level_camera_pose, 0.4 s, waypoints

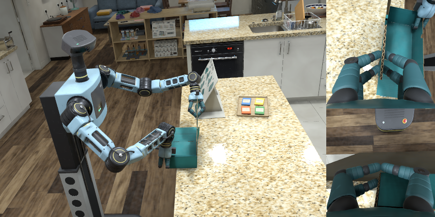R -99 1047 1334, -14 99 -5, 10 7 99, 0, tips 19 -6 108, 19 8 108, -19 22 109, -19 -11 108. L 102 897 1586, -2 77 -64, -100 -7 -5, 0, tips 18 9 127, 19 -4 125, -19 -6 126, -19 6 126. Base. Camera 1969, -5 46 88, 99 10 0
R475762583486599495510507599000t500500500i500500500m500500500r500500500 L525724646498577436400493495000t500500500i500500500m500500500r500500500 B500500500

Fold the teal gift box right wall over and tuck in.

R475761581486599494510507599000t500501500i500498500m500499499r500502499 L526725646498577436400493495000t500485492i501522485m501526481r501474481
